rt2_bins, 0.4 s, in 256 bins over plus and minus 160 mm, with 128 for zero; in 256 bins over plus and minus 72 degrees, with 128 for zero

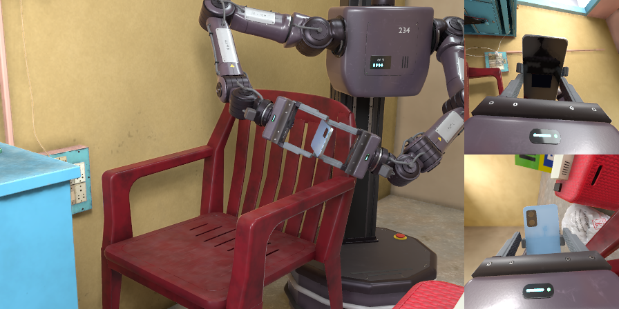R 458 -337 777, 60 74 -30, -2 -36 -93, 88. L 450 -309 765, -21 -91 37, 2 37 93, 75. Camera 1723 -757 1056, -96 16 -24, 17 99 0

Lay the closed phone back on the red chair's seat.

0 133 132 126 128 128 128 52 128 128 128 128 128 128 104
